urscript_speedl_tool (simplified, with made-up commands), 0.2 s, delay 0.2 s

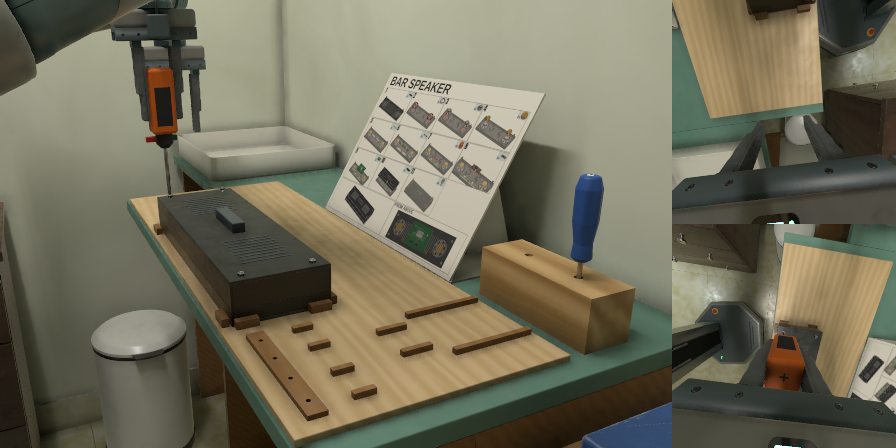R -296 148 1075, 0 100 1, 90 -1 44, 42. L -337 215 1333, 0 100 0, -90 0 -44, 70. Base. Camera 1167, 0 31 95, 100 1 0

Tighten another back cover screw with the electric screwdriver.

right: speedl(in_tool([0.000, 0.000, 0.000, 0.00, 0.00, 0.00]), a=5)
right: rq_move(206)
left: speedl(in_tool([0.000, 0.000, 0.000, 0.00, 0.00, 0.00]), a=5)
left: rq_move(115)
set_base([0.000, 0.000, 0.00])
